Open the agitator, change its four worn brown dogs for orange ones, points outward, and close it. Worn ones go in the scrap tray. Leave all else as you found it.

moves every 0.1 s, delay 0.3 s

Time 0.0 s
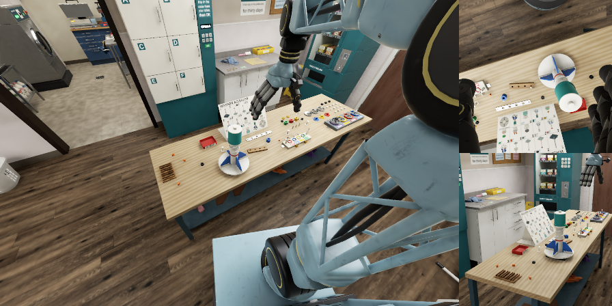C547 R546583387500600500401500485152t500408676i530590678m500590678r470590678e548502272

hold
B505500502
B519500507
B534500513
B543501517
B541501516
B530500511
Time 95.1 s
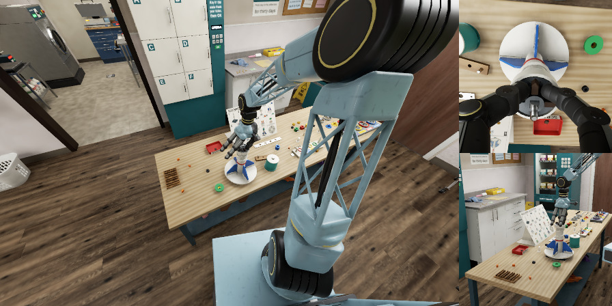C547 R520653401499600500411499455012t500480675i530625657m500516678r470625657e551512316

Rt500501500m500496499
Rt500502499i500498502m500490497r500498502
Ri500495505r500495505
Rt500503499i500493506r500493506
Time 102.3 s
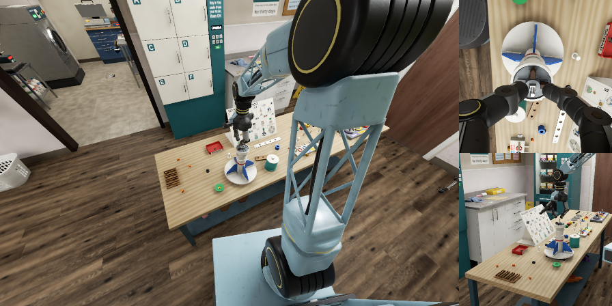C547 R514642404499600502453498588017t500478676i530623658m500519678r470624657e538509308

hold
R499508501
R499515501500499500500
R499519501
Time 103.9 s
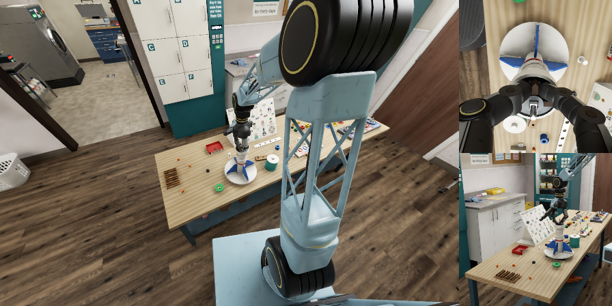C547 R514653404500600501453499588007t500483676i530623658m500514679r470624657e536512315

Ri500491507r500492507
Ri500492506r500492506
Ri500492505r500492506
Ri500492505
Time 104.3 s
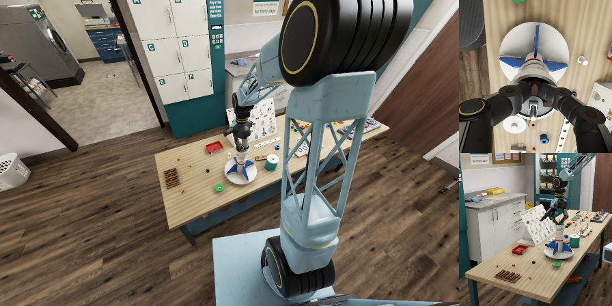C547 R514653403500600501453499588005t500483675i530618663m500512678r470619662e536512315

Ri500492505r500498501
R500500500i500492505
R500489500
R500477501r500497502
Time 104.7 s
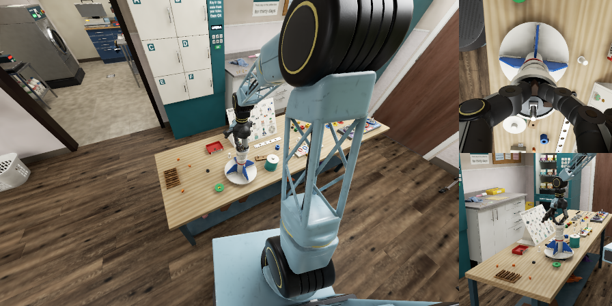C547 R514653403499600501453499588005t500483675i530608670m500512678r470609670e536512315

R496467505501496500500r500495503
R490468513500491500500
R480483527500481500500
R471503539500472500500
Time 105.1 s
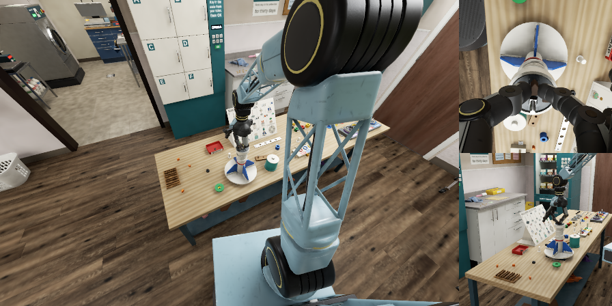C547 R514649403499600501453499588005t500483675i530600674m500512678r470607670e537511312

R469523543500470500500r500498501
R470535541500472500500
R472541537501473501500
R473542536501473501500
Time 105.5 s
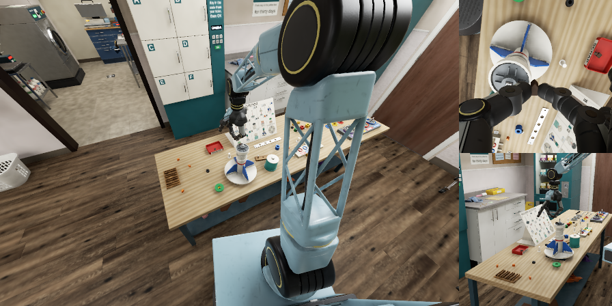C547 R506641414499600501432499573005t500483675i530600675m500512678r470603673e536513318

R473543536501473500500
R473543536501473500500r500498501
R473543536501473501500
R473542536501473501500
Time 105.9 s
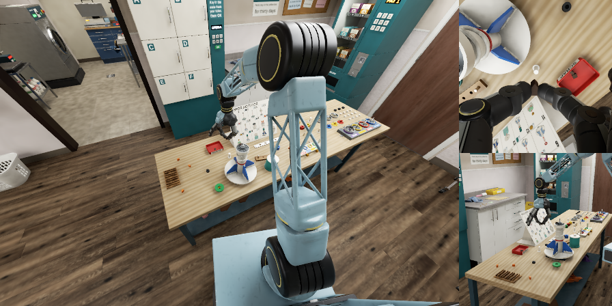C547 R494657430499600500408499540005t500483675i530600675m500512678r470601674e532526339

R473542536501474501500
R472543536501474501500
R473542535501475501500
R476539533502476500500
